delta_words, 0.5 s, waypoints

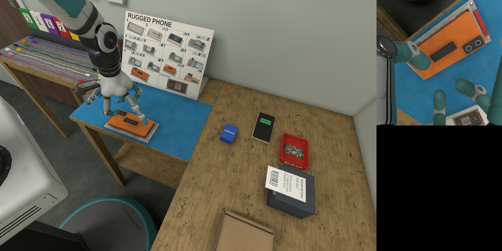R -210 477 450, 0 100 0, 37 0 93, 45, tips 0 -31 132, 113 -37 129, 17 24 132, -18 25 133, -112 -37 130. Base. Camera 604, 3 79 62, 100 -4 0

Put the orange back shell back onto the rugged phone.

R left 20 up 57 near 38 tipaway 0 open 1t500500500i500500500m500500500r500500500l501500501 B500500500
